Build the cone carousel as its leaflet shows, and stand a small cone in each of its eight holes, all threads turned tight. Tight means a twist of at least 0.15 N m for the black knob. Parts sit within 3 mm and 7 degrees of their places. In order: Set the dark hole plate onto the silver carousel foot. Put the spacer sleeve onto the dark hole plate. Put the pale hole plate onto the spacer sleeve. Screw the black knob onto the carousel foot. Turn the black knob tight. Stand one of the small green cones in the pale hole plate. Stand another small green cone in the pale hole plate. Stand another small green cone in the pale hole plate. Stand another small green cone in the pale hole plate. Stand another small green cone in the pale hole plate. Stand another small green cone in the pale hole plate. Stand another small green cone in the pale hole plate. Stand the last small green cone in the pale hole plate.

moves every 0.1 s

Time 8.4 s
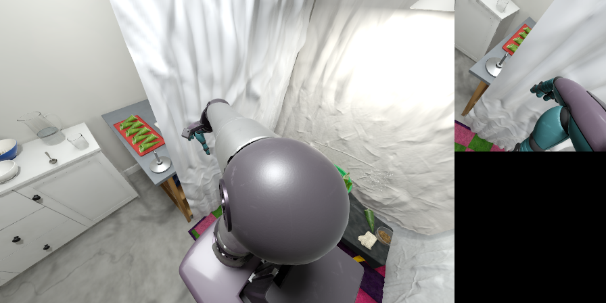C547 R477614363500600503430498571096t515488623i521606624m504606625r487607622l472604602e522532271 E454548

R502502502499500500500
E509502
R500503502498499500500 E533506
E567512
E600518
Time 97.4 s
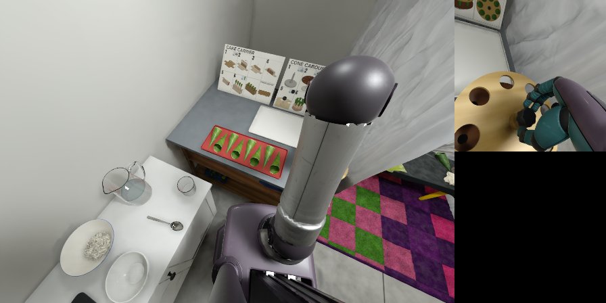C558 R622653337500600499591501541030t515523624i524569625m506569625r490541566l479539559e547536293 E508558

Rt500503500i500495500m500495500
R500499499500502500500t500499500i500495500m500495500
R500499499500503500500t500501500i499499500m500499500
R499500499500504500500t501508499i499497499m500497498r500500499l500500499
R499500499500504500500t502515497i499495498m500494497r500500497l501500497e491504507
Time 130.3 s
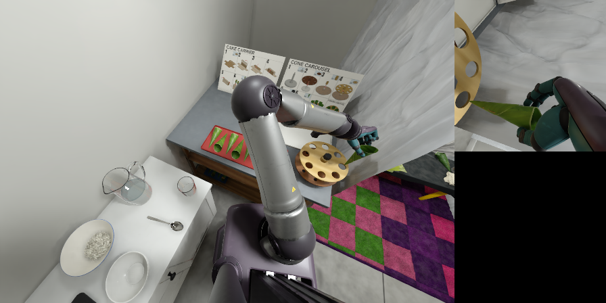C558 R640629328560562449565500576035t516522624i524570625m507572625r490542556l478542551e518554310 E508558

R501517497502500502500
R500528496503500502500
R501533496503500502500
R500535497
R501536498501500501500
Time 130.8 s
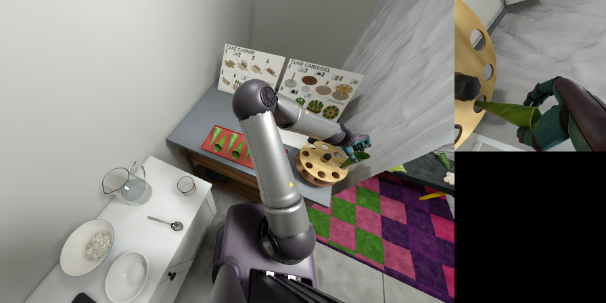C558 R640640328559564451565499576035t515521624i524570625m507572625r490542556l478542551e519560316 E508558

R500535499
R501533499
R500530500
R501526499
R500520499t500503500i500498500m500498500
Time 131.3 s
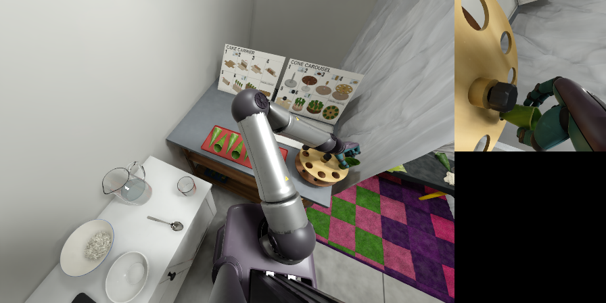C558 R641653328559564451565500576035t515521624i524570625m507572625r490542556l478542551e519571325 E508558

R501512499t500501500i500499500m500499500
R500506499t500498500i500502500m500502500
Rt500496500i500505500m500504500
Rt500491500i500511500m500509500r500499502l500499501
Rr500499504l500500503
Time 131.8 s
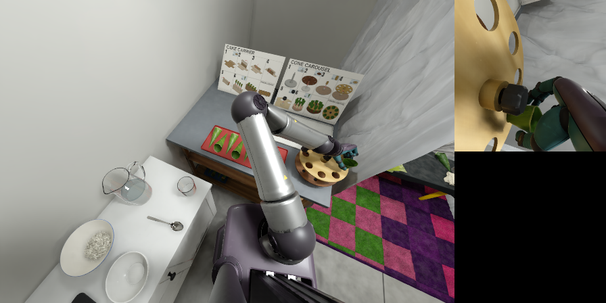C558 R640656328559565451565499576049t515514624i524578625m507579625r490542557l478541552e519575327 E508558

Rt500495500l500499503
Rt500499500r500499506l501497504
R500497500r500499505l501498504
R496486503r500499505l501499503
R491473507501501500500r500500502
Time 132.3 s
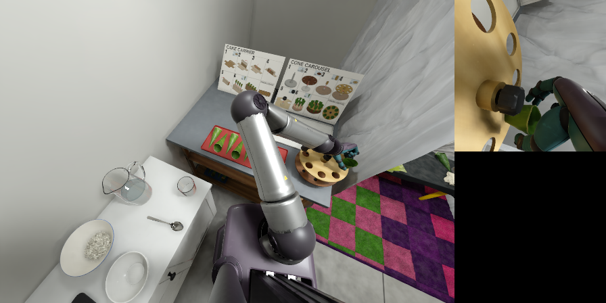C558 R640654328559565451565499576055t515512624i524582625m507582625r490540565l479539558e518573326 E508558

R485464508504503501500r500500501l500500502
R481464508508506502500
R474473506514512503500
R467484504520518505500
R459494502524522506500
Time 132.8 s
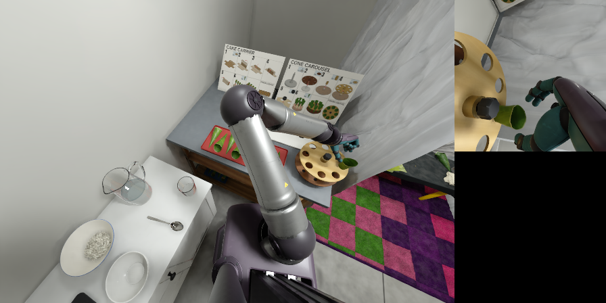C558 R629643332549575455575490565055t515512624i524582625m507582625r490540566l479539559e512562315 E508558

R454502500526523506500
R452507499527524506500
R450511499527525507500
R449514499527525507500
R448516498526525508500
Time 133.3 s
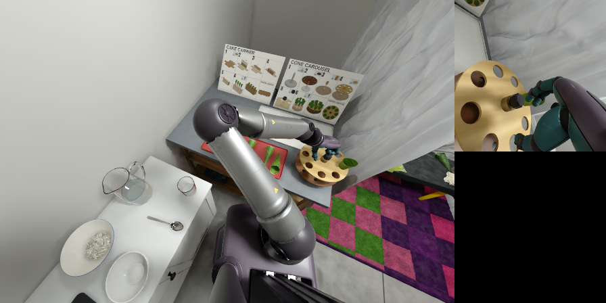C558 R608647333529592474593478529055t515512624i524582625m507582625r490540566l479539559e497563305 E508558

R447519498526525507500
R446521498526525508500
R445524498527525508500
R444527499527525508500e468515469
R445530499526525508500
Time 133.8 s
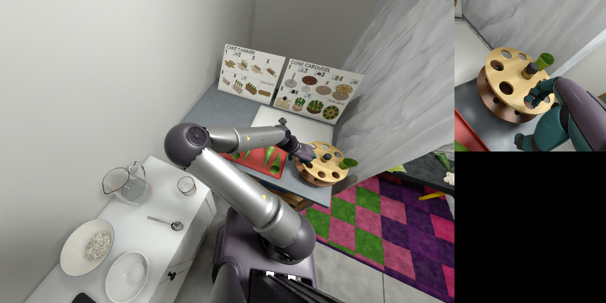C558 R585657334516599503598485487055t515512624i524582625m507582625r490540566l479539559e483569294 E508558

R447533499525524507500
R454536499523521507500
R463535499520518506500
R477526499513512504500
hold
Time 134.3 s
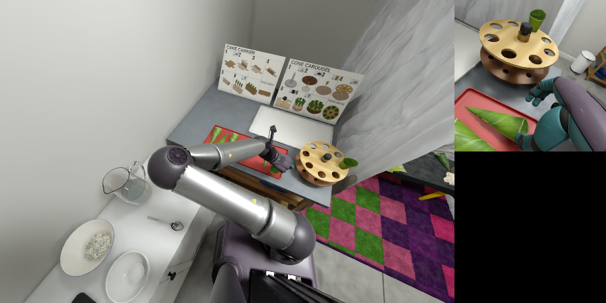C558 R569670335513595527592499460055t515512624i524582625m507582625r490540566l479539559e473578285 E508558

hold
hold
hold
R501505501500501500500
R500511502
R501518503
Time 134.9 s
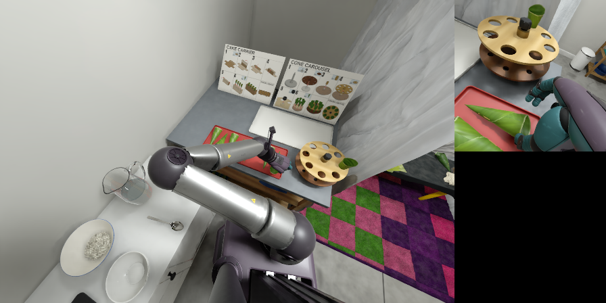C558 R568671335513595528591500459055t515512624i524582625m507582625r490540566l479539559e472580286 E508558

R501522503500501501500
R502524503
R502524503t500506500i499494500m499494500
R502519502500500500500t500502500i499499500m499499500
R502514500t500506500i499497500m500497500r500500499l500500499
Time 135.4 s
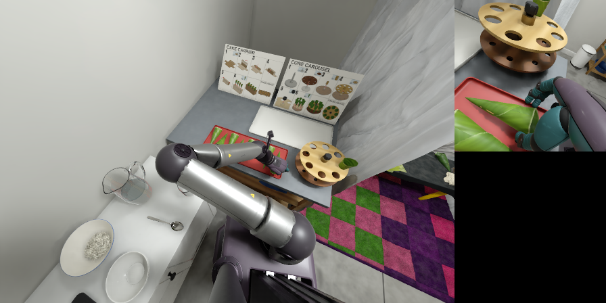C558 R569681337513595527591500458049t515515624i523579625m506579625r490540566l479539559e473585292 E508558

R501507500i500495500m500495500r500500501l501500500
Ri500495500m500495500
Rt500499500i500495500m500499500r500500501l500500501
Rt500501500i501500500m500499500
Rt500506499i500499500m500497499r500500499l500500499
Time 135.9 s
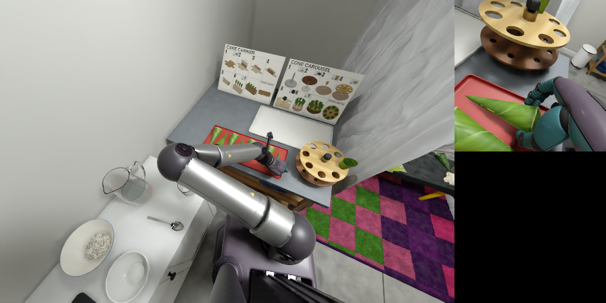C558 R569683337513595528591500458044t515517624i524574625m506577626r490540566l479539560e473586293 E508558

Rt500511499i500497500m500495499r500500497l501500497
R501500499t500511498i499495499m500494498
Rr500500497l501501497
Rt500511499i499494499m500492499r500500497
Rt501510499i500494499r500500497l500500498
